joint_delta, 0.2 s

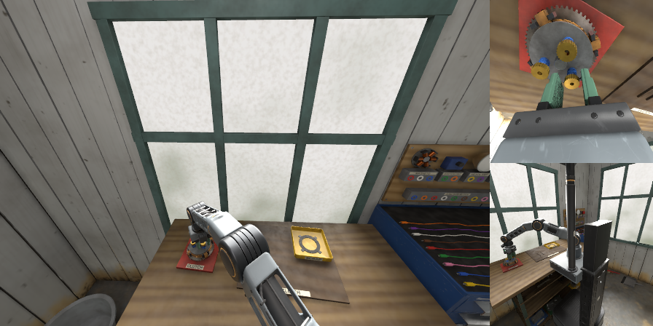R joints -39 60 57 0 63 -169, 530 383 96, 1 0 -100, 48 -88 0, 32. Torso joints 574. Base. Camera 31 170 771, 89 3 -46, 4 -100 0

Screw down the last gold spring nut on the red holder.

R500500500500500501468 B500500500
